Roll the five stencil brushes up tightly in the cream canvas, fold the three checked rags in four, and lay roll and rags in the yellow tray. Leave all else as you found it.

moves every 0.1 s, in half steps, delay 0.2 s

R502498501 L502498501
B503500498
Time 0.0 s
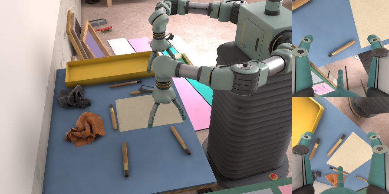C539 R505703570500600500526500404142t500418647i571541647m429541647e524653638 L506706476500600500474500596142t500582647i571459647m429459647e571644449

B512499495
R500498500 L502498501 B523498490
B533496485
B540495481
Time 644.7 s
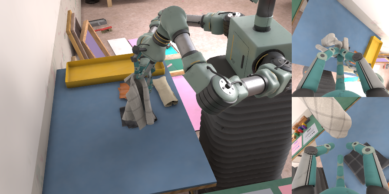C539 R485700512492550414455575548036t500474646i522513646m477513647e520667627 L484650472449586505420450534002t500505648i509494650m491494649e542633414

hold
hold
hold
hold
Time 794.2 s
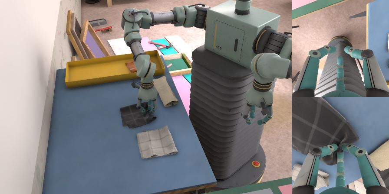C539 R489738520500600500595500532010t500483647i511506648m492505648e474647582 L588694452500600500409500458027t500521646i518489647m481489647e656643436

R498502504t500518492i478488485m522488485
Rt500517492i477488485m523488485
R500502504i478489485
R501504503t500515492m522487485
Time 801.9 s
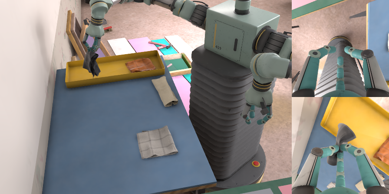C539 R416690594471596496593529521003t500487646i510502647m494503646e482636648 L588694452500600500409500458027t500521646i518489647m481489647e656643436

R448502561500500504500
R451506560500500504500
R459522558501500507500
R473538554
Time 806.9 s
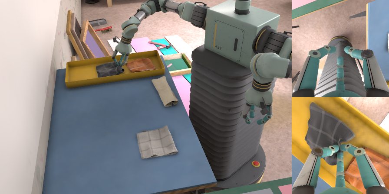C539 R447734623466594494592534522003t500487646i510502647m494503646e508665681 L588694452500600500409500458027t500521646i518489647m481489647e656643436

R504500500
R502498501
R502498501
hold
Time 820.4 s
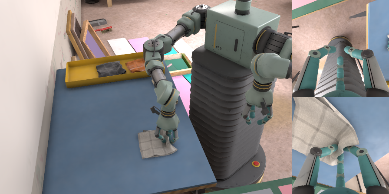C539 R509738472499600500598501521013t500484646i511507647m488508647e498667541 L588694452500600500409500458027t500521646i518489647m481489647e656643436

Ri495497500m505497500
R500502504i495497500m505497500
R500504504i494497499m506497499
Ri493496498m507496498
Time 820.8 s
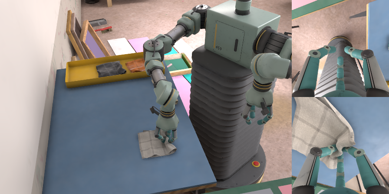C539 R508738472499600500598501521007t500484646i508504648m491505648e498667541 L588694452500600500409500458027t500521646i518489647m481489647e656643436

Rt500501500i496498498m505498498
R498504504t500507497i488494493m512494493
Rt500514494i481490487m519490487
Rt500517491i476487482m524487482
R500502504t500515492m524488483
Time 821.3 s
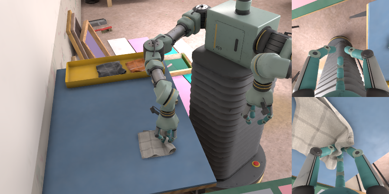C539 R509738472500600500598500521005t500484647i507503648m492503648e498667541 L588694452500600500409500458027t500521646i518489647m481489647e656643436

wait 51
R500492504
R497486505499500502500
R494474506
R494462506498500504500
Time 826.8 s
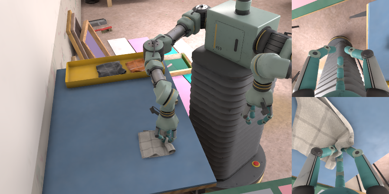C539 R508738472500600500598500521003t500486646i506502647m492502648e498667541 L588694452500600500409500458027t500521646i518489647m481489647e656643436

R493452505498502504500
R494448506500502504500
R491446509500502504500
R490446510500502504500
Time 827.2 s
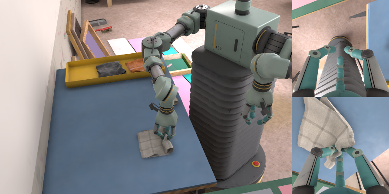C539 R507733472498600500598502521003t500486646i506502647m492502648e497663542 L588694452500600500409500458027t500521646i518489647m481489647e656643436

R486448513499502506500
R484450516499502506500
R482450520499502506500
R481452522499502506500
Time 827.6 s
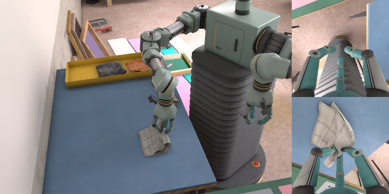C539 R505723473495600499598505519003t500486646i506502647m492502648e495656543 L588694452500600500409500458027t500521646i518489647m481489647e656643436

R480454523499502506500
R478454524499502506500
R479454522499500506500
R479454522499502506500
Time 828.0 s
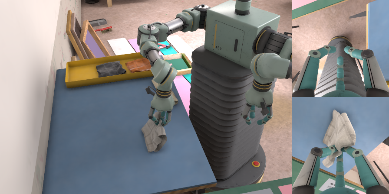C539 R502715476491600499598509518003t500486646i506502647m492502648e493650546 L588694452500600500409500458027t500521646i518489647m481489647e656643436

R480454523499502506500
R480454523499502506500
R481458522499500506500
R485464519499500506500
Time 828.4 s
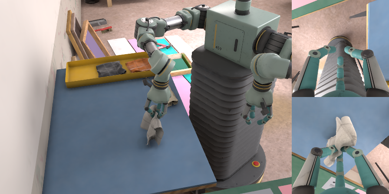C539 R498707480487599498598513517003t500486646i506502647m492502648e490644550 L588694452500600500409500458027t500521646i518489647m481489647e656643436

R490472515
R492478511499502502500
hold
hold
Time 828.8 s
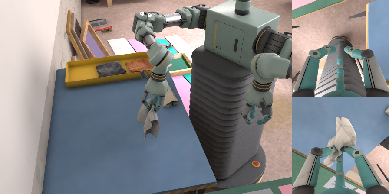C539 R495701483483599497597517517003t500487646i506502647m492502648e489639554 L588694452500600500409500458027t500521646i518489647m481489647e656643436

hold
hold
hold
hold
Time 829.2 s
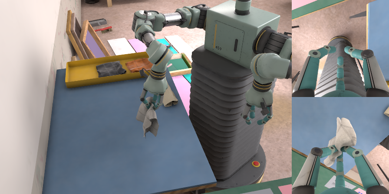C539 R494700484483599497597517516003t500487646i506502647m492502648e489638554 L588694452500600500409500458027t500521646i518489647m481489647e656643436

hold
hold
hold
hold
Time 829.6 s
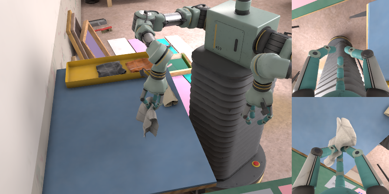C539 R494700483483599497597517516003t500487646i506502647m492502648e489638554 L588694452500600500409500458027t500521646i518489647m481489647e656643436

hold
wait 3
R492496514499500502500
R481494526
R466492541
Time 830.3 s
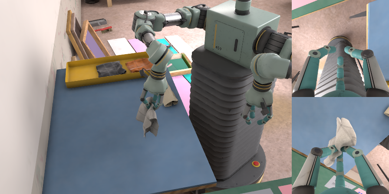C539 R494700483483599497597517516003t500487646i506502647m492502648e489638554 L588694452500600500409500458027t500521646i518489647m481489647e656643436

R455492553501500503500
R448490565
R443490571500500504500
R441488575
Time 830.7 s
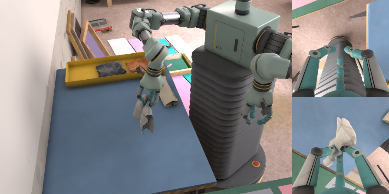C539 R490699488482598497597518516003t500487646i506502647m492502648e485637560 L588694452500600500409500458027t500521646i518489647m481489647e656643436

R438490575
R438490575501500503500
R438490575
R438490575500498504500
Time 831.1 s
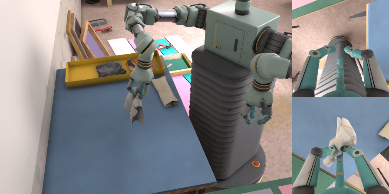C539 R478697502480598497597520516002t500487646i506502647m492502648e479636573 L588694452500600500409500458027t500521646i518489647m481489647e656643436

R438490575
R438490575500500504500
R438488575
R438488575500500504500
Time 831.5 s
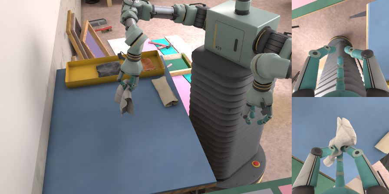C539 R467696515478598497596522517002t500487646i506502647m492502648e475635587 L588694452500600500409500458027t500521646i518489647m481489647e656643436

R438490575
R438490575500500504500
R439490574
R441490575500500504500
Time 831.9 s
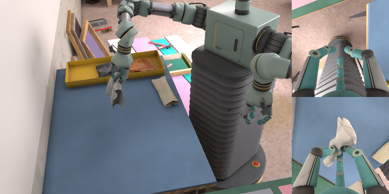C539 R456695528476597497596524517002t500487646i506502647m492502648e473635601 L588694452500600500409500458027t500521646i518489647m481489647e656643436

R441492575
R442494577
R442494577501500503500
R443496578
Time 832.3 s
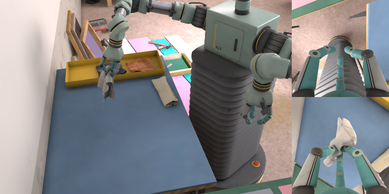C539 R445693541474597496595526517002t500487646i506502647m492502648e473635613 L588694452500600500409500458027t500521646i518489647m481489647e656643436

R445498579
R445498579499500502500
R445498579498500504500
R445498579
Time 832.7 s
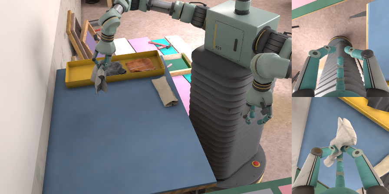C539 R434693555473596497595527517002t500487646i506502647m492502648e474637624 L588694452500600500409500458027t500521646i518489647m481489647e656643436

R445498579
R445498579501500503500
R445498579
R445498579501500503500
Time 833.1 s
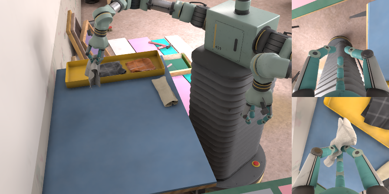C539 R424693569472596496595528517002t500487646i506502647m492502648e475639633 L588694452500600500409500458027t500521646i518489647m481489647e656643436

R445496579
R446496578498500504500
R446498578
R446498578
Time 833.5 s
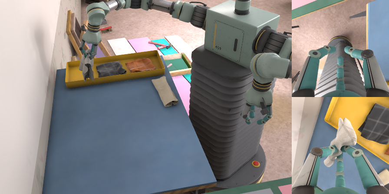C539 R413693583471596496594529517002t500487646i506502647m492502648e477641639 L588694452500600500409500458027t500521646i518489647m481489647e656643436

R446498578501500503500
R446500578
R447506576501500503500
R451522573
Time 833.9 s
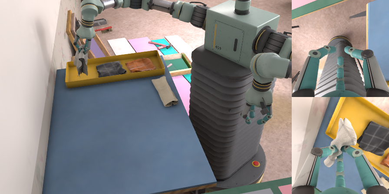C539 R405693595470595495594530517002t500487646i506502647m492502648e478643642 L588694452500600500409500458027t500521646i518489647m481489647e656643436

R458540564501500503500
R473562549
R488576534
R503576520
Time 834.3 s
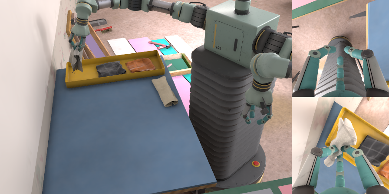C539 R394697610469595495594531517002t500487646i506502647m492502648e477646641 L588694452500600500409500458027t500521646i518489647m481489647e656643436

R513566509
R517548502
R515534501
R511518501
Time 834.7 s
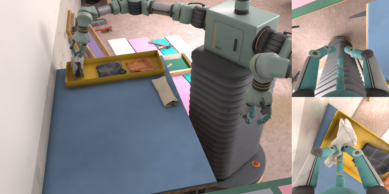C539 R393711615469595496593531517002t500487646i506502647m492502648e477652643 L588694452500600500409500458027t500521646i518489647m481489647e656643436

hold
hold
R503496499
hold
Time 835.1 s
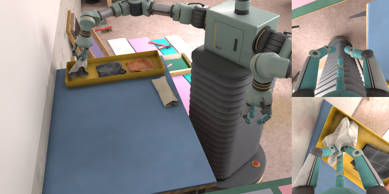C539 R394716615469595496593532517002t500487646i506502647m492502648e478654645 L588694452500600500409500458027t500521646i518489647m481489647e656643436

hold
hold
R503496499
R504496497
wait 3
R504496500
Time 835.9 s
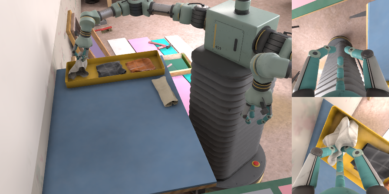C539 R394716615469595496593532517002t500487646i506502647m492502648e478654645 L588694452500600500409500458027t500521646i518489647m481489647e656643436

R508496502
R512498502
R519498503499500502500
R524498502
R528498504
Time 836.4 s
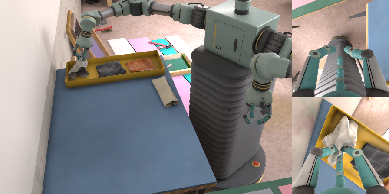C539 R396716615469595496593532517002t500487646i506502647m492502648e478654646 L588694452500600500409500458027t500521646i518489647m481489647e656643436

R532500504499500502500
R534502505499500502500
R534502505
R529500505499500502500
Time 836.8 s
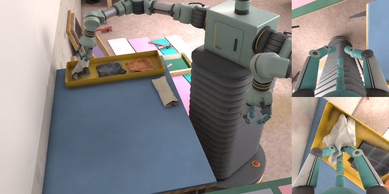C539 R400717615468594495593533516002t500487646i506502647m492502648e481654651 L588694452500600500409500458027t500521646i518489647m481489647e656643436

R525500505
R519498503
R515498501
hold
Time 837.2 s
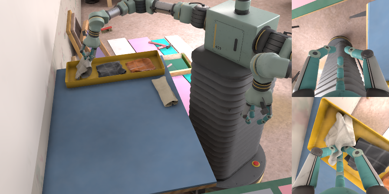C539 R405717616467594495593534516002t500487646i506502647m492502648e484655656 L588694452500600500409500458027t500521646i518489647m481489647e656643436

hold
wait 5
R504500500
R506506501499500502500
R510512503
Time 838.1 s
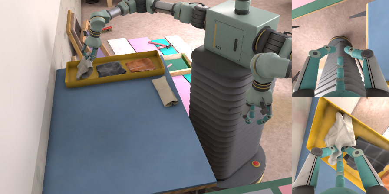C539 R406717616467594495593534516002t500487646i506502647m492502648e485655658 L588694452500600500409500458027t500521646i518489647m481489647e656643436

R511516504
R512520502
R512524502
R512526502502500501500
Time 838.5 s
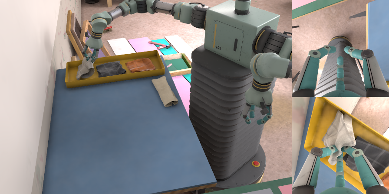C539 R407720617466594494593534516002t500487646i506502647m492502648e486656659 L588694452500600500409500458027t500521646i518489647m481489647e656643436

R510528503
R508528502
R506528501
R504528500
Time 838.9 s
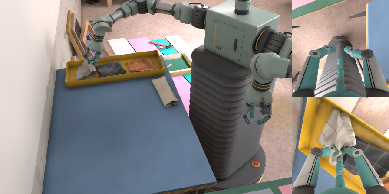C539 R409725617466594495592535516002t500487646i506502647m492502648e486658660 L588694452500600500409500458027t500521646i518489647m481489647e656643436

R504528500
R504524500
R503520499
R503514499
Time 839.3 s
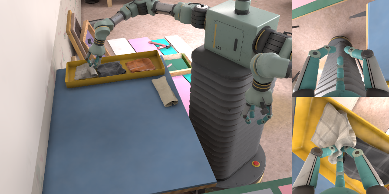C539 R409731617466594495592534516002t500487646i506502647m492502648e486659659 L588694452500600500409500458027t500521646i518489647m481489647e656643436

R502510501
hold
hold
hold
